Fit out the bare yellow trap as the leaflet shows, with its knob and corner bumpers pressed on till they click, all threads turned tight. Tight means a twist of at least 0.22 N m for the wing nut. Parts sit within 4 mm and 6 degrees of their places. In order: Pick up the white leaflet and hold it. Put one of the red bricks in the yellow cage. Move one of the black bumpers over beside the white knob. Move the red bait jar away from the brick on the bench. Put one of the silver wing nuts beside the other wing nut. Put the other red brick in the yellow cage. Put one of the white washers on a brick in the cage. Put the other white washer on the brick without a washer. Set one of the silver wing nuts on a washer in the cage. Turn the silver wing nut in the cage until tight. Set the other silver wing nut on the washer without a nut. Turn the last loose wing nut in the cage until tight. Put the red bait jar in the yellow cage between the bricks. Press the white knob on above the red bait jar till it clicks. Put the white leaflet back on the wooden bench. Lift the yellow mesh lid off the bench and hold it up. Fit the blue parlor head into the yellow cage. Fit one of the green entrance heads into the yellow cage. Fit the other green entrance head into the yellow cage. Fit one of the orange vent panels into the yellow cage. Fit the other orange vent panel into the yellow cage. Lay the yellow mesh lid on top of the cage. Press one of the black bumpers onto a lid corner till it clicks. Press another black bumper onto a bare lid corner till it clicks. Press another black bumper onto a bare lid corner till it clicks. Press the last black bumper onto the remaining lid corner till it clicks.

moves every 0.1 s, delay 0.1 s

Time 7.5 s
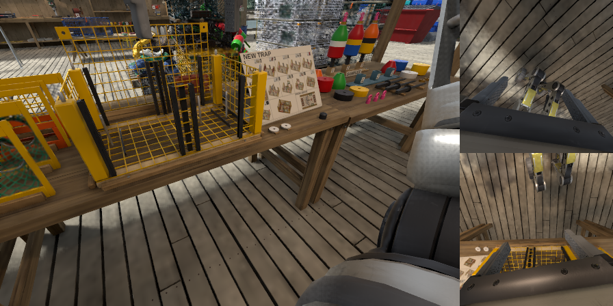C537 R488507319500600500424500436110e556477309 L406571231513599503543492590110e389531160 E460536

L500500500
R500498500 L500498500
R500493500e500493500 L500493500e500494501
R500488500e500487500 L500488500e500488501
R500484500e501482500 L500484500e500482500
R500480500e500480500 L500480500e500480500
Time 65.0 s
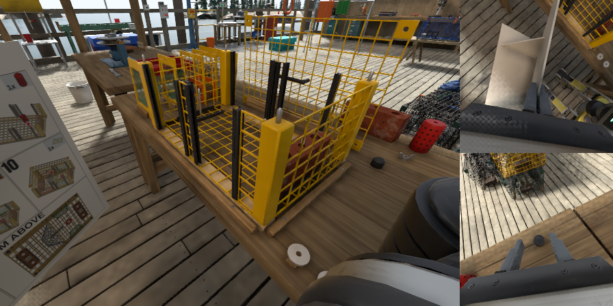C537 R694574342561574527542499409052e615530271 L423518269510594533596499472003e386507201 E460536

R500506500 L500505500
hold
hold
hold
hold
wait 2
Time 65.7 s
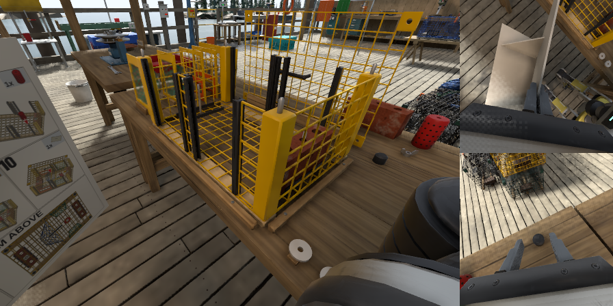C537 R694574342561574527542499409052e615532271 L423518269510594533596500472003e386508201 E460536

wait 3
R503512501501500500500
R505523502
R507527503 L501499500
R508526504
R508523504
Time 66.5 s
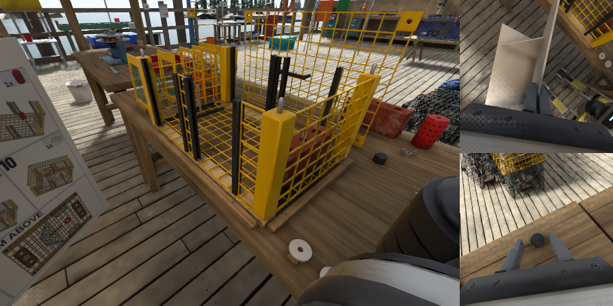C537 R697584343561574528542500409052e614537275 L423518269510594533596499472003e386508201 E460536

R507518503
R504509502
hold
hold
R500500499500500500460
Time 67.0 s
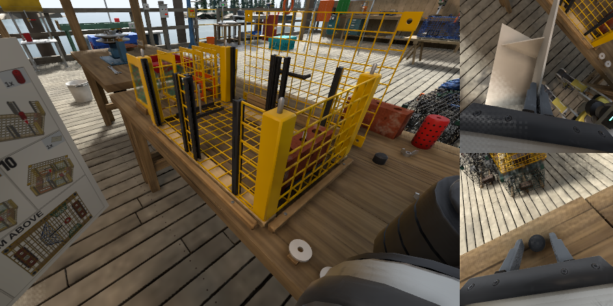C537 R699589344561574528542500409052e613540279 L423518269510594533596500472003e386508201 E460536

R500500499500500500460
R500500500500500500460
R500500500500500500490
R500501500500500500490
R500500500500500500490
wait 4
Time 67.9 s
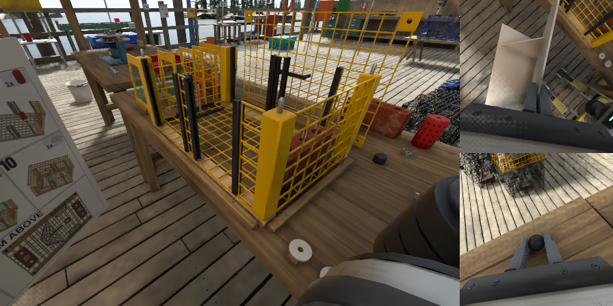C537 R699589344561574528542500409030e613540279 L423518269510594533596500472003e386508201 E460536

R500489500
R499479498500502501500
R495475488500510503500
R489478476501521504500e503481484
R483487465500532506500e501484484
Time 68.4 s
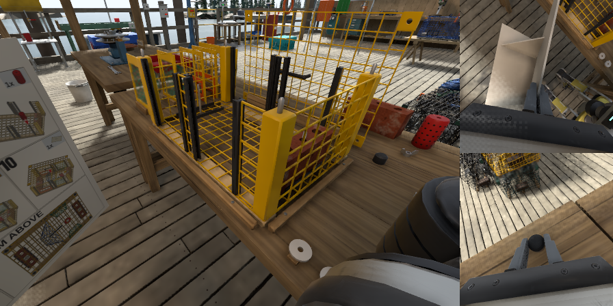C537 R697581341561576522532501405030e614535277 L423518269510594533596500472003e386507201 E460536

R478497457500539508500
R475503454500542508500
R473504454499543507500
R471502455498544505500
R469502457497544502500
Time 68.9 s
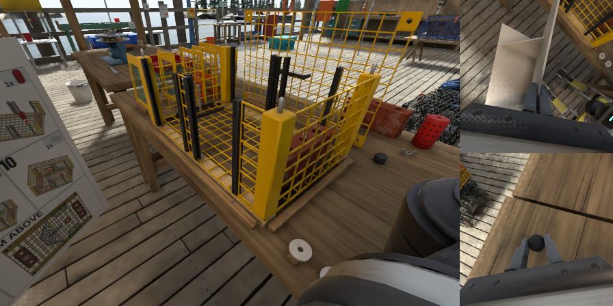C537 R683579316550583474453501412030e614527271 L423518269510594533596500472003e386508201 E460536

R468502458495543499500e500499501
R467501460494542497500e501502501
R469501464494539497500e500496503
R472501470494535497500e498489506
R478501478495527498500e497487506
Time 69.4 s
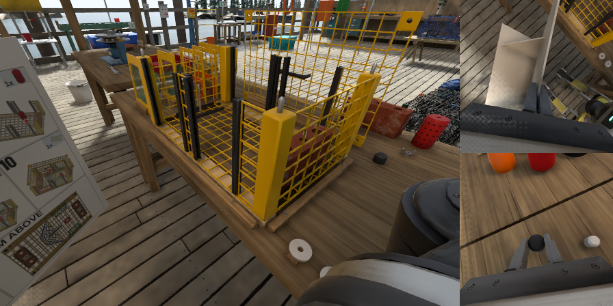C537 R667579296521577439406499466030e614524271 L423518269510594533596499472003e386507201 E460536

R485502485497518498500e498489505
R492510492499509499500e499495504
R497519498500503500500e499500506
R500523501
R501521500500500500522
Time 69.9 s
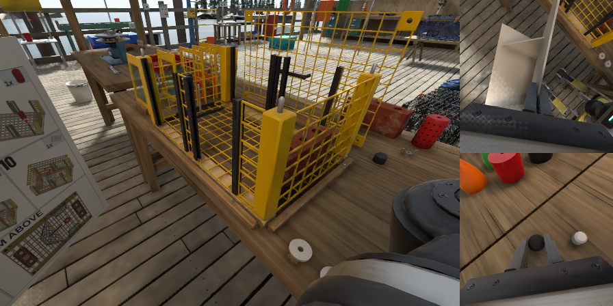C537 R662584292512574434401500483030e613521273 L423518269510594533596499472003e386508201 E460536

R500512500
R500504500
hold
hold
hold
R500489503
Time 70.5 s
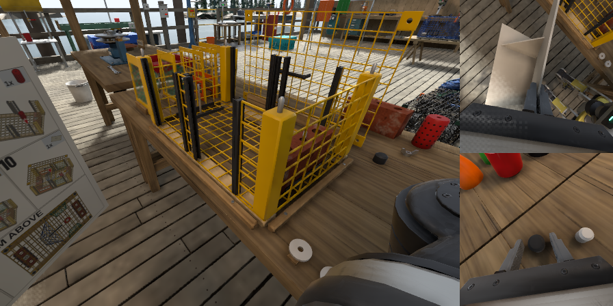C537 R662589292512575434401500483052e613523275 L423518269510594533596500472003e386507201 E460536

R499477507500499501500e497486505
R498470517501492502500e495479507
R498469530503483504500
R498474544505473506500
R497479555506464507500
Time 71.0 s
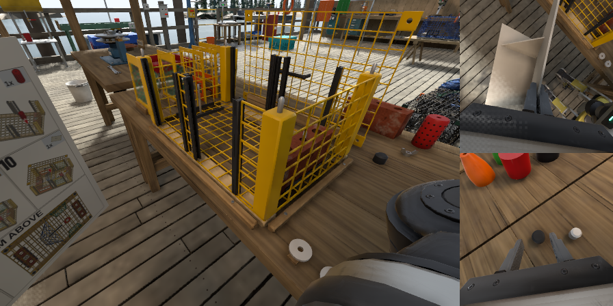C537 R662577299517576438404498470052e612516277 L423518269510594533596500472003e386507201 E460536

R496482561506460508500
R496482561506460509503
R496482561506459508500e498501509
R495482562506459507518
R494482562505459505500
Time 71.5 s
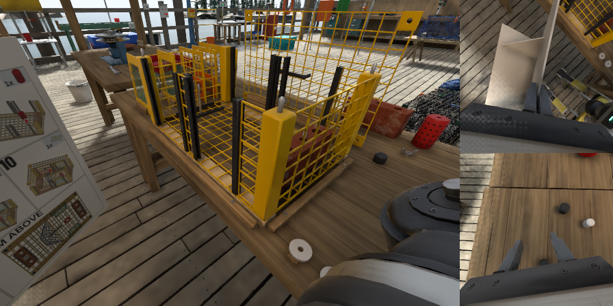C537 R660566331540586469449493414055e609512282 L423518269510594533596500472003e386507201 E460536

R494483562504458502500
R494485563504457500500
R493488563504457498500
R493491558504460497500
R494493551504465497503
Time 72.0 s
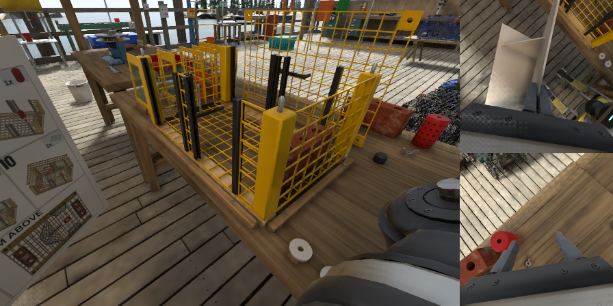C537 R656558365545589510525498403073e607514292 L423517269510594533596500472003e386507201 E460536

R495495540503473497500
R496497527502481498500
R499498514501490499500
hold
hold
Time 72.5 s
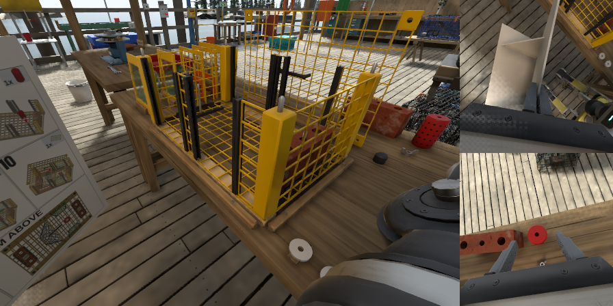C537 R653555384538587532564500423076e604519300 L423517269510594533596500472003e386507201 E460536

hold
hold
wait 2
R501510501
R503520502
R504528504
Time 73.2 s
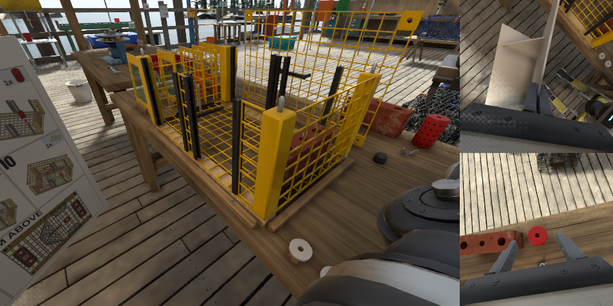C537 R654558384538586532564500423076e604520300 L423518269510594533596499472003e386507201 E460536

R504530504
R505528504
R505523504
R504518503
R503515503
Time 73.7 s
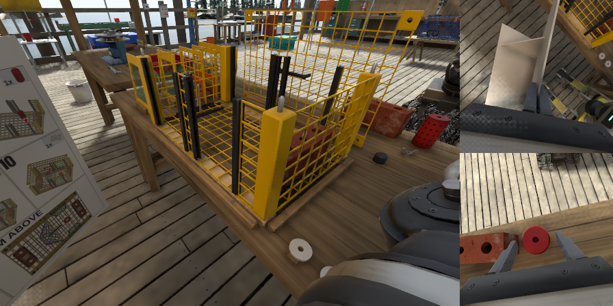C537 R656571386538586532564500423076e604524303 L423517269510594533596499472003e386507201 E460536

R503509501
R501503501
hold
R500500500500500500496
hold
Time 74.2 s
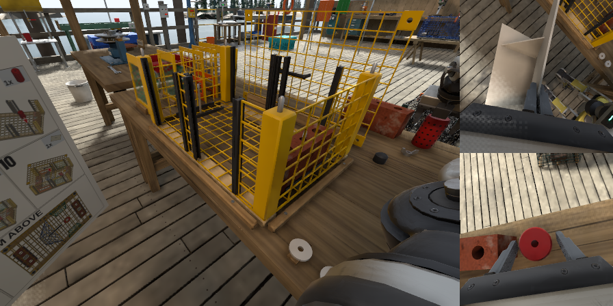C537 R657575387538586532564500423076e603526305 L423518269510594533596499472003e386507201 E460536

R500500499500500500496
hold
R500499500500500500496
hold
R500500500500500500496
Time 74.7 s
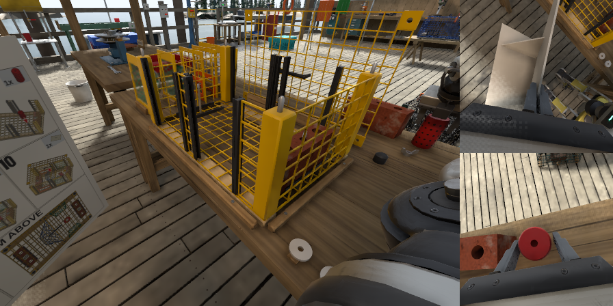C537 R657575387538586533564500423064e603526304 L423517269510594533596500472003e386507201 E460536

hold
R500500500500500500496
hold
R500500500500500500496
hold
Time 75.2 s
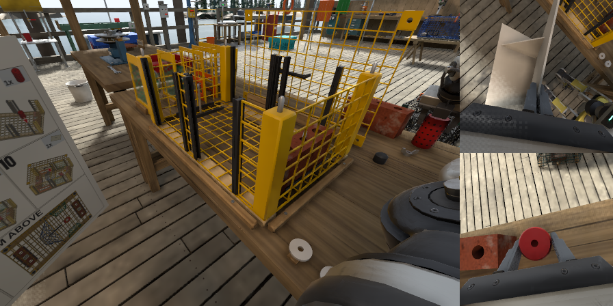C537 R657575387538586532564500423053e603526304 L423518269510594533596500472003e386507201 E460536

R500500500500500500496
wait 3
R500488500
R501476497499499500500e500497498
R504472484498493501500e508492484
R507476469498485502500e517488465
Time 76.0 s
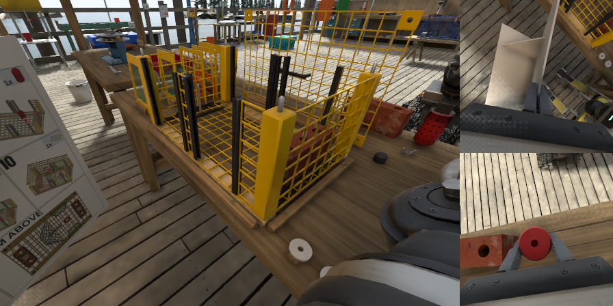C537 R657570386538587532565500424053e603525304 L423518269510594533596500472003e386507201 E460536

R510485453497478503500e521490451
R510495444496473503500e520498446
R511501440496471503500
R511502439498471502500
R511502440501471501500
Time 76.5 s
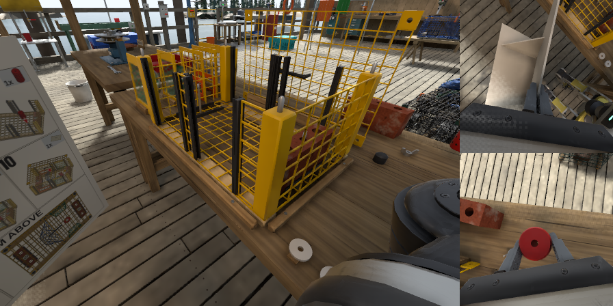C537 R662564358517590539592500461053e613523274 L423518269510594533596499472003e386507201 E460536

R511502441503471500500
R510502446504473500500
R509502452504476500500
R507501463504481499500
R505502474503487499500
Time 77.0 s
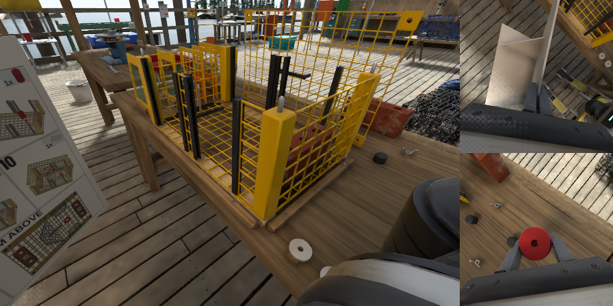C537 R668565329496587549600501508053e614530258 L423518269510594533596500472003e386507201 E460536

R503510487501493500500
R501519496
R500523501
R500520500500500500523
R500512500
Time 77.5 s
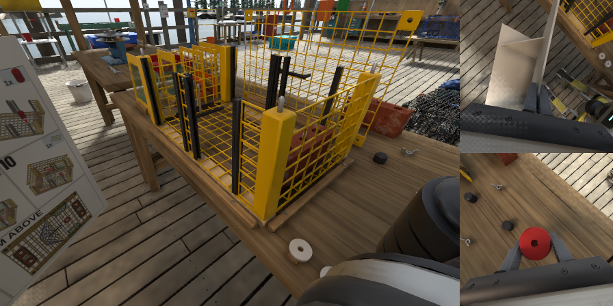C537 R669573325491586550599500517056e614535257 L423518269510594533596499472003e386507201 E460536

hold
hold
hold
hold
hold
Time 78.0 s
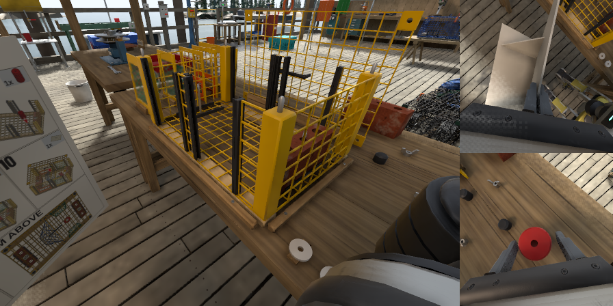C537 R669575325491586550599500517076e614535257 L423518269510594533596500472003e386507201 E460536

hold
R501489498
R500476497499500499500
R496468501498496497500e499485502
R490468509497489493497
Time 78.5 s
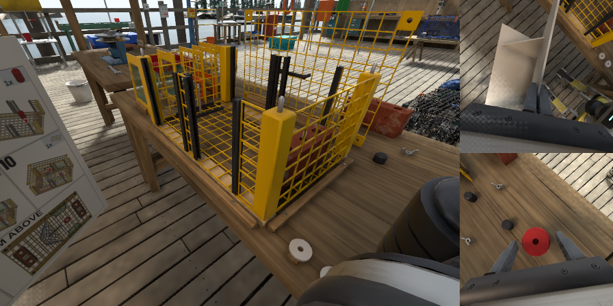C537 R668566324492587548598498519076e614531257 L423518269510594533596500472003e386507201 E460536

R480483523493478488500
R470499535489468483496
R466510541488463481500
R466512541488462482496
R467513540487462483500
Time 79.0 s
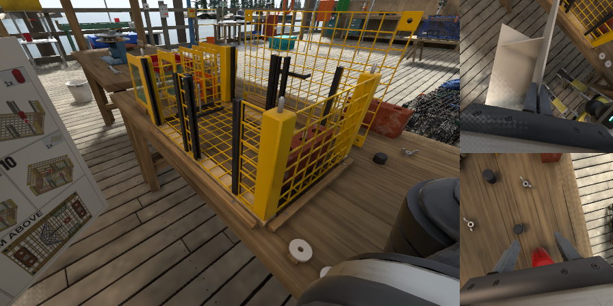C537 R653565342498596528568481571065e614524268 L423518269510594533596500472003e386508201 E460536

R467513541487462483496
R468512541487463482500e493496539
R469511541488463483496e491499540
R471511539489466485500e489500538
R475511534490471486497e488501533
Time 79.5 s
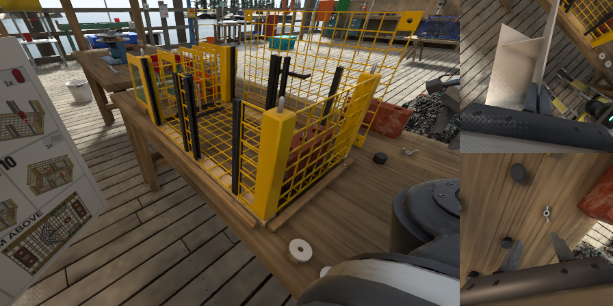C537 R636572364517598509501491600057e610522289 L423518269510594533596500472003e386507201 E460536

R483512524493479490500e491503523
R490513514496487495500e495504513
R496508505498495498500
R498503502
hold
